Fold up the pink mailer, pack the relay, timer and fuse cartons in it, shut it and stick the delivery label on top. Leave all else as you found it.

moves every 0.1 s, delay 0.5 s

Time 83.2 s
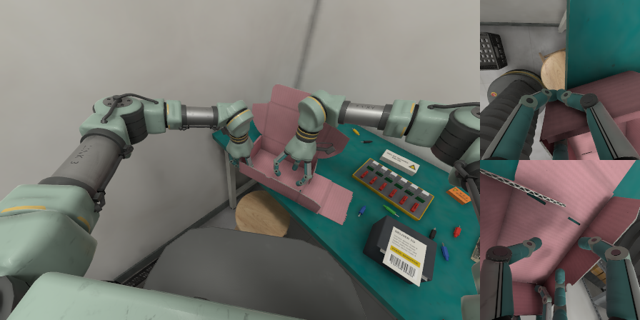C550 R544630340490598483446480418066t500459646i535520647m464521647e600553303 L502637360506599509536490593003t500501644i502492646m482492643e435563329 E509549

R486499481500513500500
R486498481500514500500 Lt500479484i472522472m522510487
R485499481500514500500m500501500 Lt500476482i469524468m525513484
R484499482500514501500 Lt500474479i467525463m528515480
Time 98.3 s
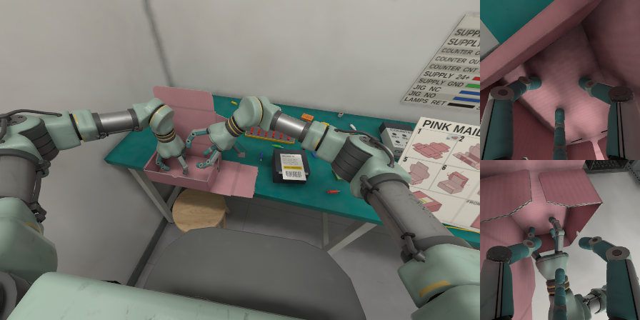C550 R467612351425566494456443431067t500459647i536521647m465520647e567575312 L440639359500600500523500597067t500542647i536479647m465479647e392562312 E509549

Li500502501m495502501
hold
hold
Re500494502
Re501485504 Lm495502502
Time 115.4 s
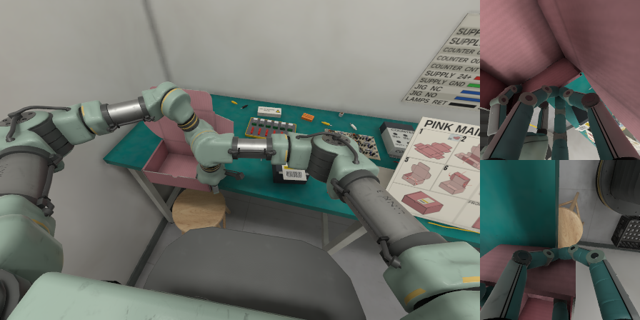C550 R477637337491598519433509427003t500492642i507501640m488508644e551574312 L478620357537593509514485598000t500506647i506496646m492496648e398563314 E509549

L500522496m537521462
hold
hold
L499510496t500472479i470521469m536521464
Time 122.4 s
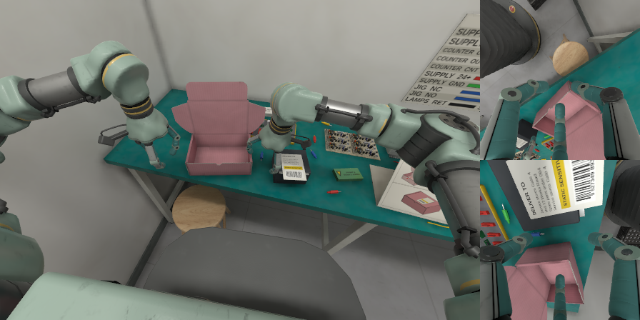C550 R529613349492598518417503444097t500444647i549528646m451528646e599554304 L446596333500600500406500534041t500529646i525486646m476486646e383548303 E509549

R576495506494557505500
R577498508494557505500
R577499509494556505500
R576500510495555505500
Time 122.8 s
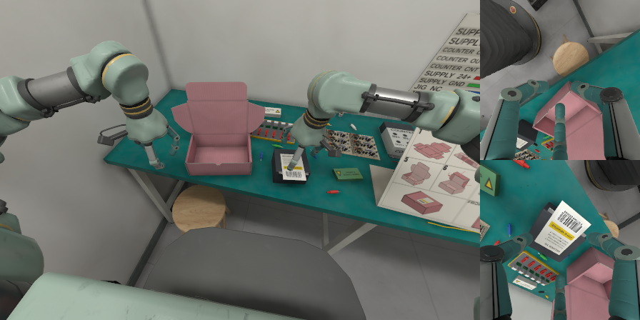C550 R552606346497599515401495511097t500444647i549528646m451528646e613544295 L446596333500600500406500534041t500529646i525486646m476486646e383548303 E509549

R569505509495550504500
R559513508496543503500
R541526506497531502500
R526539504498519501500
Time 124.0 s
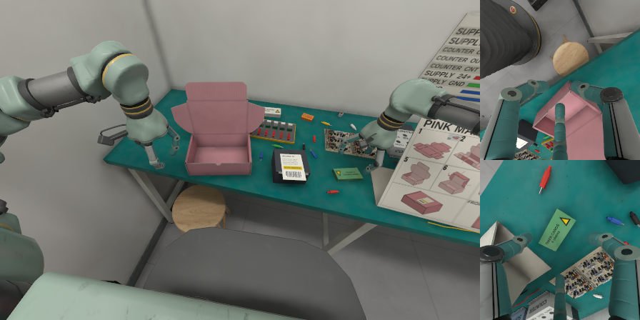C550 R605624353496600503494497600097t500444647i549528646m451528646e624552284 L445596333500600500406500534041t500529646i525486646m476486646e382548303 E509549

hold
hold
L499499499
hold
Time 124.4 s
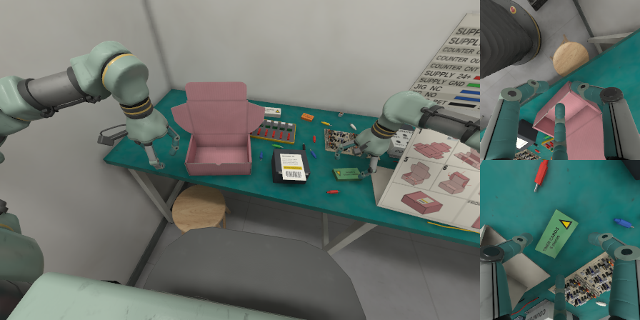C550 R605627353496600504494496600097t500444647i549528646m451528646e624552284 L445596333500600500406500534041t500529646i525486646m476486646e383548303 E509549

hold
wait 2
R497511498
R494523497
R493531497
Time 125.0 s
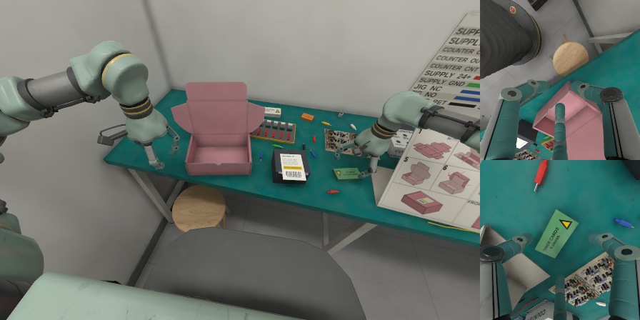C550 R605627353496600504494496600097t500444647i549528646m451528646e624553284 L445596333500600500406500534041t500529646i525486646m476486646e382548303 E509549

R495530499
R498528499
R499525499
R499517499
hold
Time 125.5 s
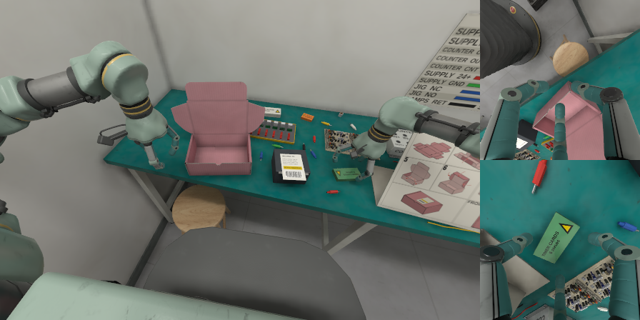C550 R604634353496600504494496600097t500444647i549528646m451528646e623556284 L445596333500600500406500534041t500529646i525486646m476486646e382548303 E509549

Rt500502501
R500514498501501501500m501499501
hold
Rt500503502m502500502
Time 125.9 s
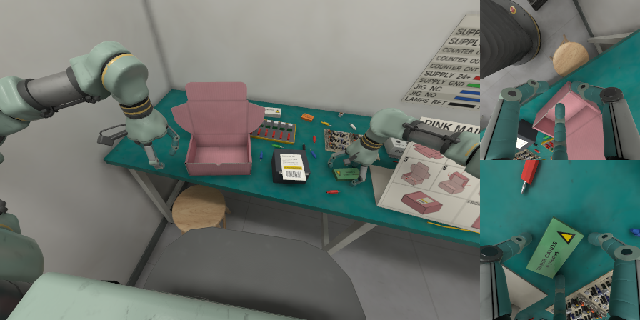C550 R604640354497600503494497600098t500443646i549528646m451528646e622560287 L445596333500600500406500534041t500529646i525486646m476486646e383548304 E509549

Rt500504502
Rt500507501i495497500m506497501
Rt500506500m505498500
Ri495497500
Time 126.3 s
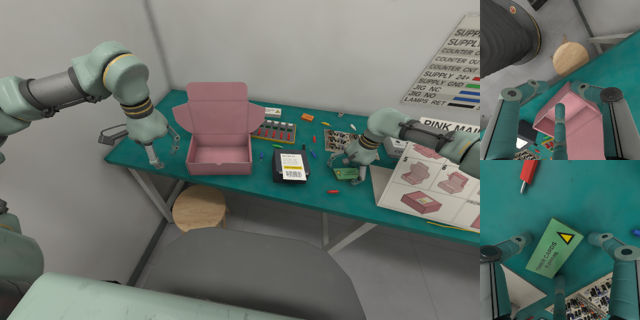C550 R604640354498600502494498600098t500442646i549528646m451528646e621560288 L446596334500600500406500534041t500529646i525486646m476486646e383548304 E509549

Ri495497501
Rt500507501i495497501m506497501
Rt500502501m502499501
hold
Ri496498500
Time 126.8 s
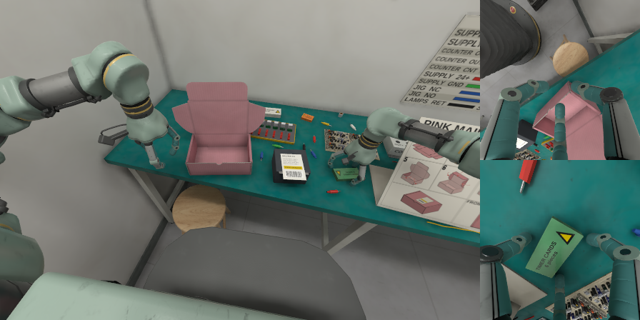C550 R604640354499600502495498600095t500442646i545526646m451528646e621560288 L446596334500600500406500534041t500529646i525486646m476486646e383548304 E509549

hold
Ri496498500
hold
Ri496498500
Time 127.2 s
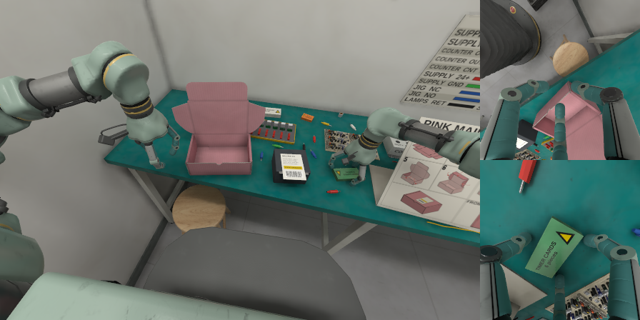C550 R604640354498600502494498600093t500441646i543525647m451527646e621560288 L446596334500600500406500534041t500529646i525486646m476486646e383548304 E509549

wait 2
Rt500506501m507498501
Rt500513500i487493498m515493500
Rt500520499i479488495m524488498
Rt500523499i478488495m527485497
Rt500524499i485492496m527484496
Rt500526498i491495497m522487496
Rt500527497i492495498m512493497
Rt500527497i493495498m508495498
Rt500528496
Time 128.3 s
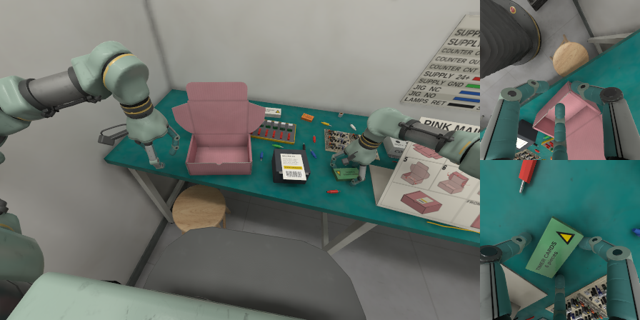C550 R604640354499600502495498600078t500443645i528516644m455527646e621560288 L446596334500600500406500534041t500529646i525486646m476486646e383548304 E509549

Ri495496498m504497499
R500510502t500529496
R500502502m503497499
R500491502i496495498
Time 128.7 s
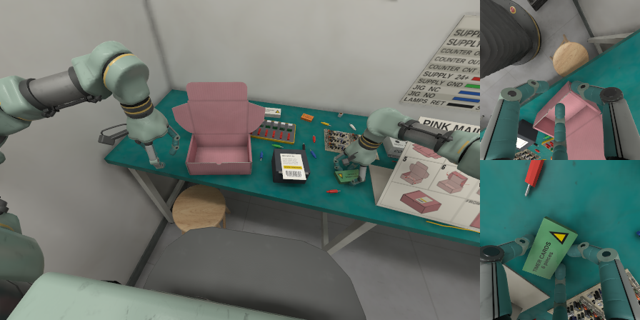C550 R604640353498600499494501600046t500448645i516510641m481512642e621560289 L446596334500600500406500534041t500529646i525486646m476486646e383548305 E509549

R501472502m503496498
R501452498t500523496i496490497m504492497
R499438492503499500500i495487496m505490497
R494437487502497500500
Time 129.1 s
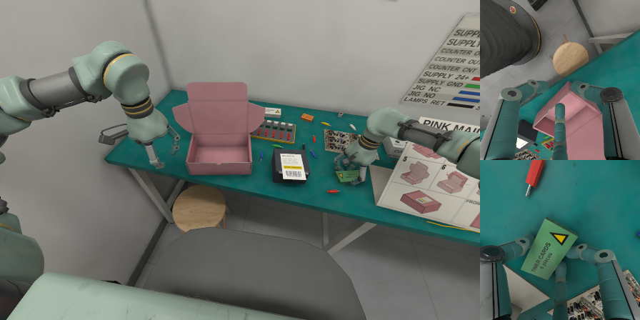C550 R604640353498600499494501600042t500450645i513511641m483512642e621560289 L446596334500600500406500534041t500529646i525486646m476486646e383548305 E509549

R485446481501493500500e508468489
R474458474500490500500
R461472464500486500500
R452481456500482499500
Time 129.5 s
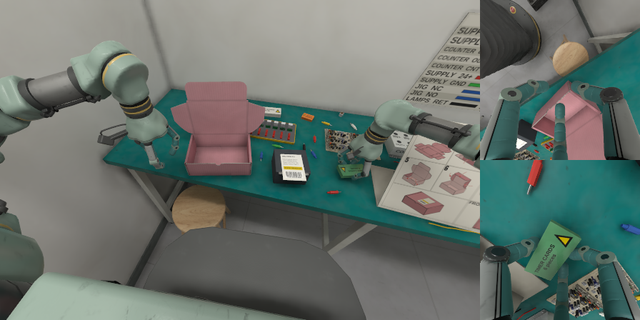C550 R603628352497600503495497600042t500456647i513516642m483516643e624553283 L445596333500600500406500534041t500529646i525486646m476486646e382548302 E509549

R447486450500480499500
R444487448500479499500
R444488448500479500500
R446489451500480500500
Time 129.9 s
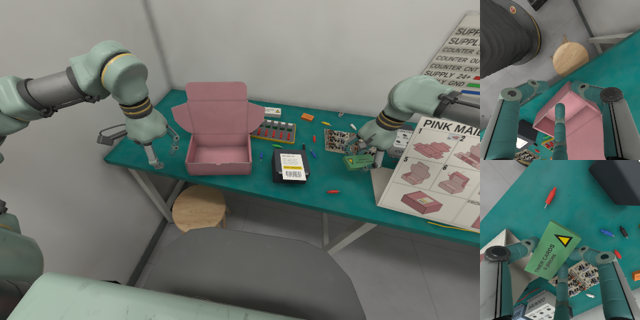C550 R596613345497600504484495599042t500456647i513516642m483516643e628543279 L445596333500600500406500534041t500529646i525486646m476486646e382548303 E509549

R462492466500486500500
R480495482
hold
R499499498499499501500
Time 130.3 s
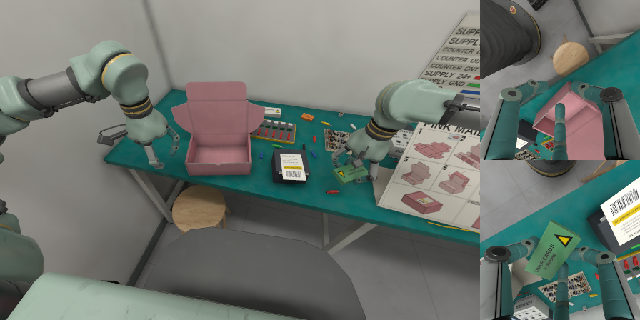C550 R577608328497600504461495592042t500456647i513516642m483516643e629539277 L445596333500600500406500534041t500529646i525486646m476486646e382548303 E509549

hold
hold
hold
hold
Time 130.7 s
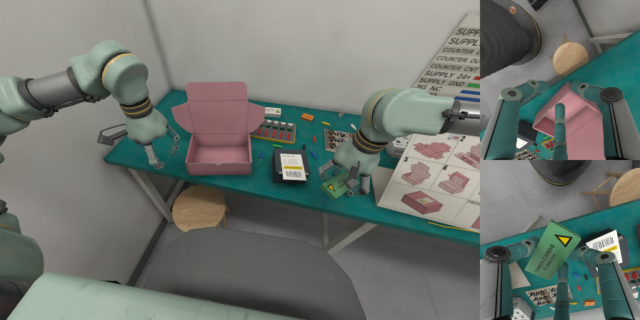C550 R568606319497600504450495587042t500456647i513516642m483516643e628537278 L445596333500600500406500534041t500529646i525486646m476486646e383548303 E509549

hold
R499499500
hold
hold
hold
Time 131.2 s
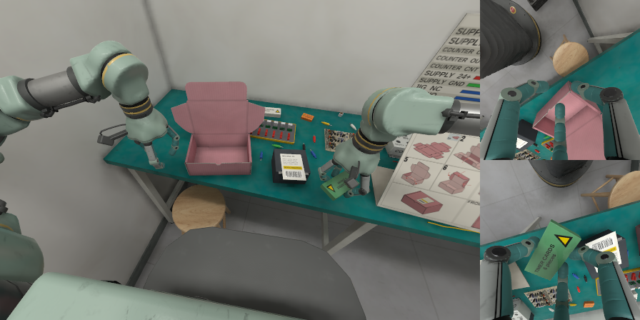C550 R568606319496600503450495586042t500456647i513516642m483516643e628537278 L445596333500600500406500534041t500529646i525486646m476486646e383548303 E509549

hold
B500499502
B501497508
B502494518
B504490528
B505487537
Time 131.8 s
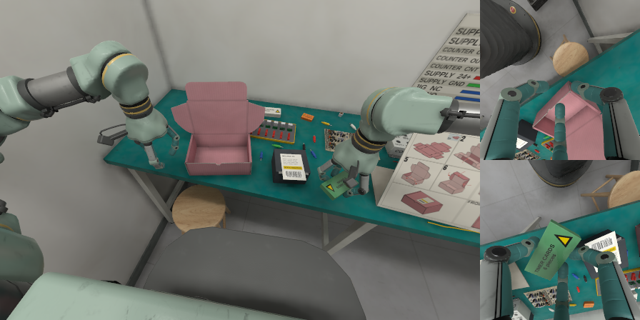C550 R567606319496600503450495586042t500456647i513516642m483516643e627537278 L445596333500600500406500534041t500529646i525486646m476486646e383548303 E509549

B507484545
B508481553
B509478561
B509476568
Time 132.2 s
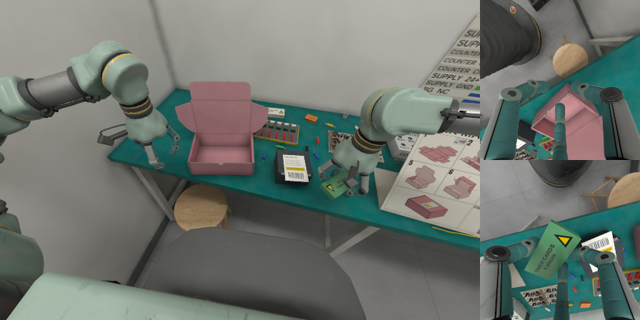C550 R568606319497600503450495586042t500456647i513516642m483516643e628537279 L445596333500600500406500534041t500529646i525486646m476486646e383548303 E509549

B510474573
B512473577
B513472581
B513471584
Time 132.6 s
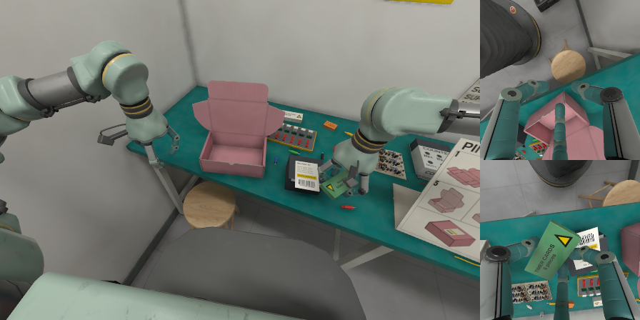C550 R568607319496600503450495586042t500456647i513516642m483516643e627537278 L445596333500600500406500534041t500529646i525486646m476486646e383548303 E509549

B512471584
B513471584
B513471583
B512472581
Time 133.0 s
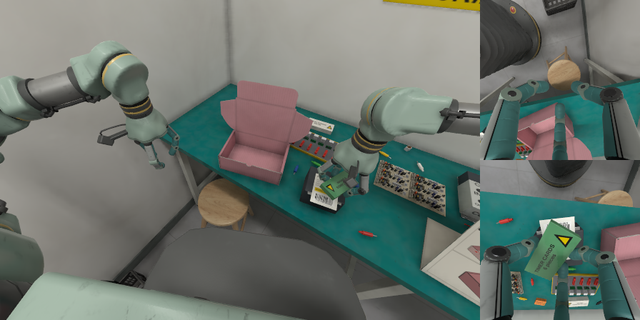C550 R568606320496600503450495586042t500456647i513516642m483516643e627537279 L445596333500600500406500534041t500529646i525486646m476486646e383548304 E509549

B511473577
Ri495488496m505491497 B511475572
B510477567
B509479560
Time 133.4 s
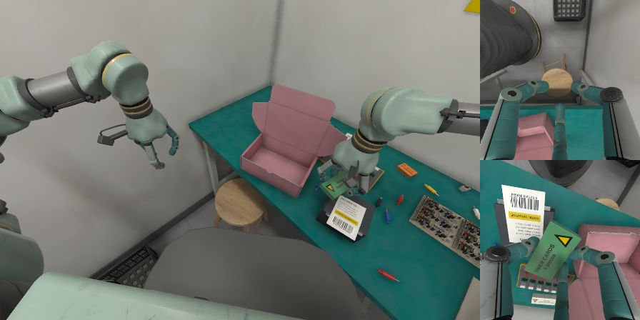C550 R567606319496600503450495586042t500456647i513516642m483516643e627537279 L445596333500600500406500534041t500529646i525486646m476486646e382548303 E509549

B507481553
B506484545
B505487537
B504490527
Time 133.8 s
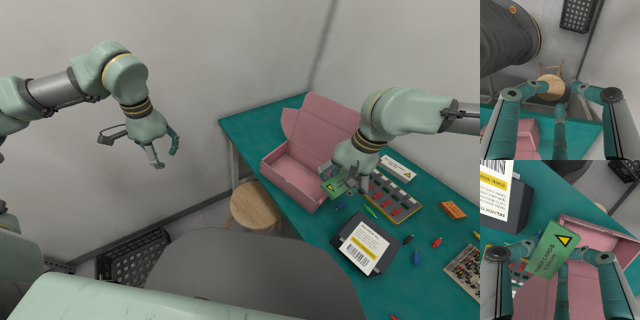C550 R567607319496600503450495586042t500456647i513516642m483516643e627537278 L445596333500600500406500534041t500529646i525486646m476486646e382548303 E509549

B502494517
B501498507
hold
hold
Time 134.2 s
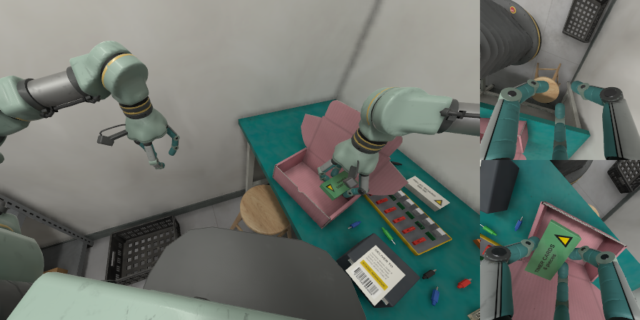C550 R567607319496600503450495586042t500456647i513516642m483516643e627537278 L445596333500600500406500534041t500529646i525486646m476486646e382548303 E509549

hold
hold
hold
R505514504499500499500
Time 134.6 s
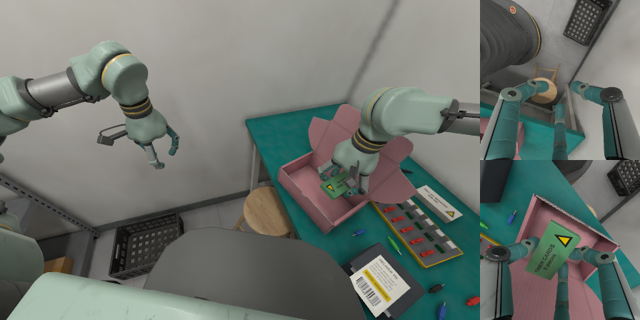C550 R567607319496600503450495586042t500456647i513516642m483516643e627537278 L445596333500600500406500534041t500529646i525486646m476486646e382548303 E509549

R509529509498500498500
R511541511497500497500
R510544510
R507544506499500498500
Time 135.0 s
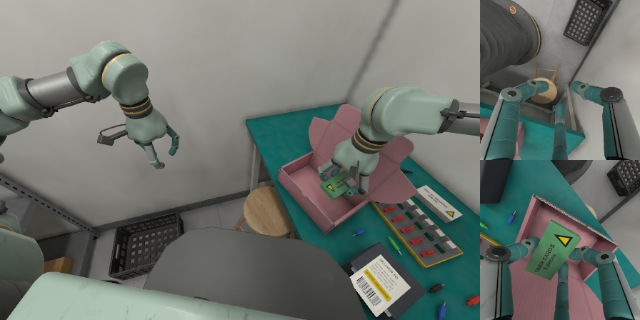C550 R567607319496600503450495586042t500456647i513516642m483516643e627537278 L445596333500600500406500534041t500529646i525486646m476486646e382548303 E509549

R503543502
R501539499
R500535499
R500529499
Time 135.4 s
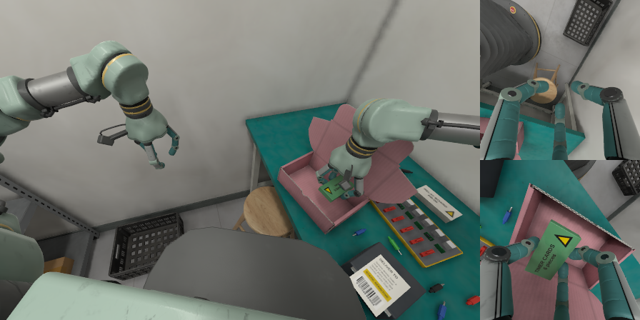C550 R571618323499600500450499586042t500456647i513516642m483516643e626544281 L445596333500600500406500534041t500529646i525486646m476486646e383548303 E509549

R500522499
R500513499
hold
hold
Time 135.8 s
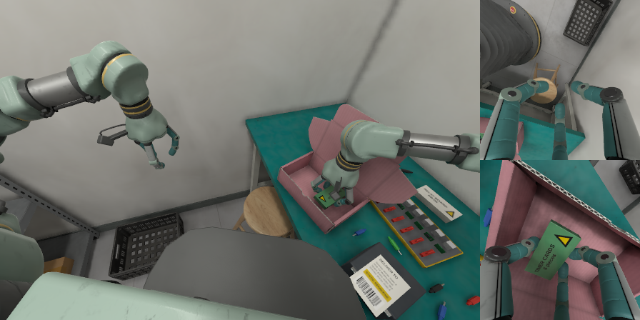C550 R571633323500600500450500586042t500456647i513516642m483516643e625553283 L445596333500600500406500534041t500529646i525486646m476486646e382548303 E509549

hold
Rt500516497i496491497m504494498
Rt500505499i499497499m501498499
Rt500499500i501500500m499500500
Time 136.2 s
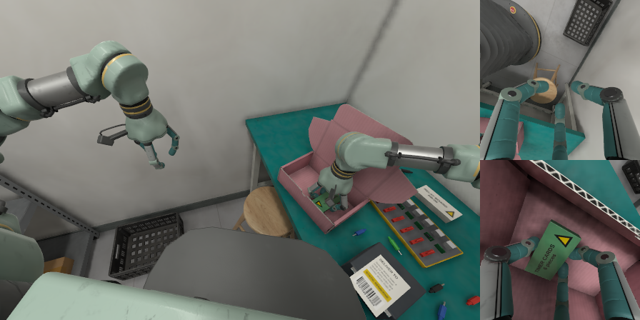C550 R571639323500600500450500586042t500456647i513516642m483516643e625557283 L445596333500600500406500534041t500529646i525486646m476486646e382548303 E509549

Rt500498500i502501500m498501500
Rt500498500i503501500m497501500
Rt500497500i504502500m496502500
Rt500489500i523509503m479508503
Rt500484500i529510504m474510504
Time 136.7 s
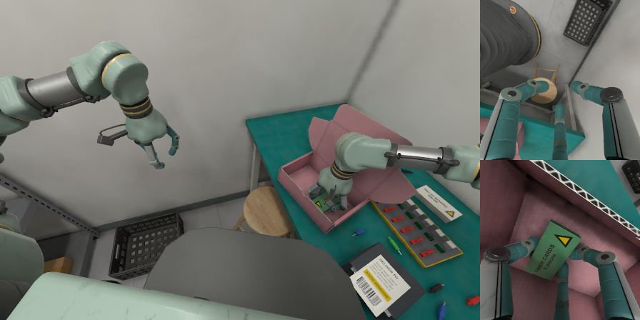C550 R571639324500600500450500586044t500455647i513517642m483517643e625557283 L445596333500600500406500534041t500529646i525486646m476486646e382548303 E509549

Rt500490500i525508503m478508503
Rt500499500i515504501m488504501
Rt500505500m492502500
Rt500505500m494501500
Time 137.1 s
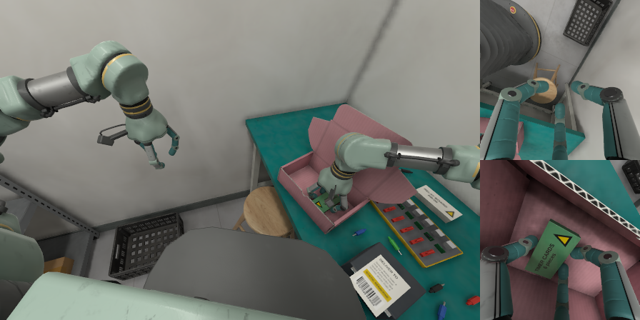C550 R571639323500600500450500586058t500449647i521520644m476520644e625557283 L445596333500600500406500534041t500529646i525486646m476486646e383548303 E509549

Rm495501499
Ri501500500m498500500
Rm500500499
Rm502500500
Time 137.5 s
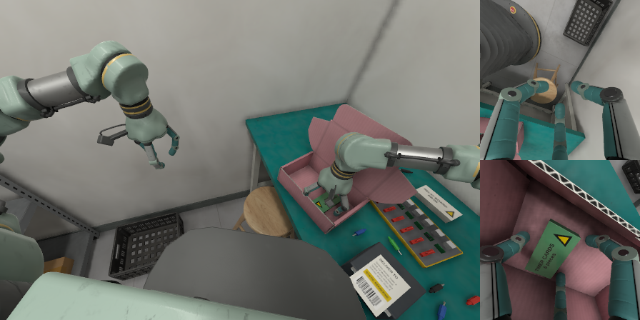C550 R571639324500600500450500586095t500441647i546528647m454527647e625557283 L445596333500600500406500534041t500529646i525486646m476486646e383548303 E509549

R500497499i501500500
R500486499i502500500
R500472499i501500500
R500454499
R501441498
R502435493500498500500
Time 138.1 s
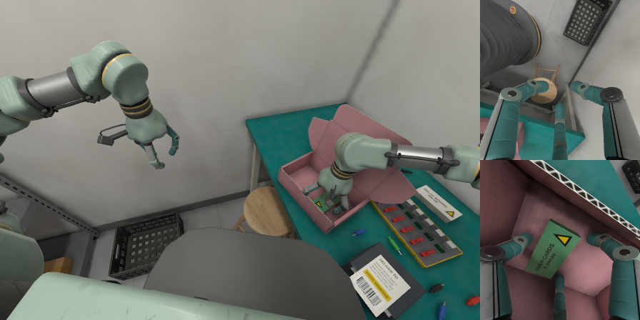C550 R571639323500600500450500586095t500444647i547528647m451528646e625557283 L445596333500600500406500534041t500529646i525486646m476486646e383548303 E509549

R505435485499495500500
R510442470499490500500
R515447456499485500500
R519452445500481500500
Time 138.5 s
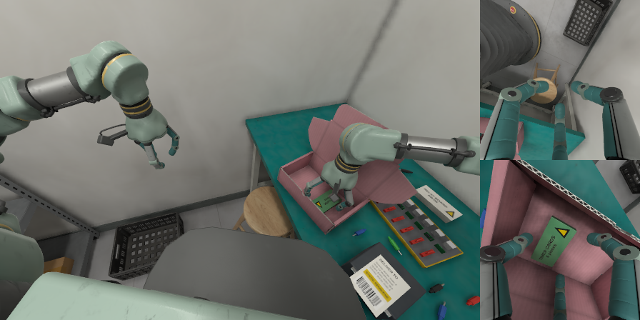C550 R571626323500600501450499586095t500444647i548528647m452528646e626549282 L445596333500600500406500534041t500529646i525486646m476486646e382548303 E509549

R521454441500479500500
R525458443500478500500
R531462448499477500500
R542469457499476499500
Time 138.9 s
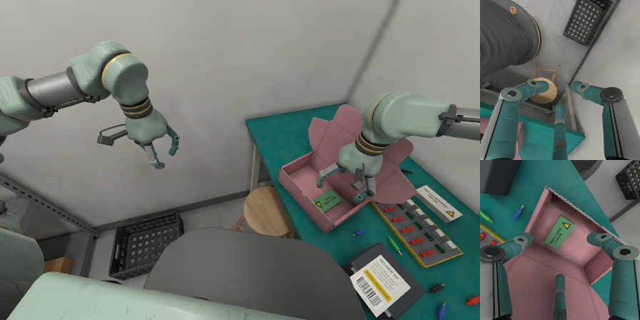C550 R574606315500600500442500581095t500444647i548528647m452528646e631536273 L445596333500600500406500534041t500529646i525486646m476486646e383548303 E509549

R552476466499476499500
R563482476499475499500
R570487482499475500500
R573493489499475500500
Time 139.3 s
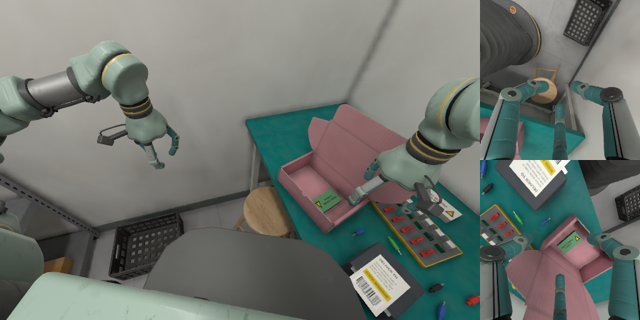C550 R582591297499600501423499564095t500444647i548528647m452528647e639532254 L445596333500600500406500534041t500529646i525486646m476486646e382548303 E509549

R573498495499476499500
R569506504500477499500
R564513513500478499500
R559523524500479499500
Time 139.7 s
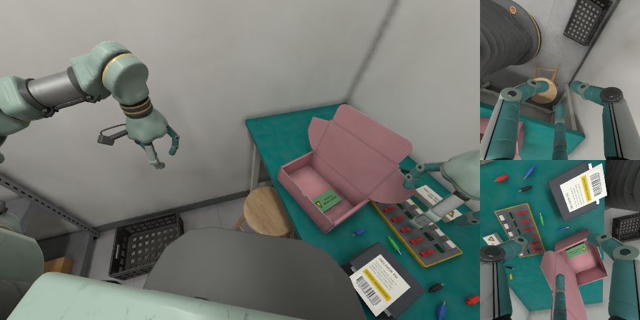C550 R602584287499600501408499539095t500444647i548528647m452528647e646539233 L445596333500600500406500534041t500529646i525486646m476486646e382548304 E509549

R555530534500480498500
R552536541500481498500
R550539544500481498500
R549540545501482499500
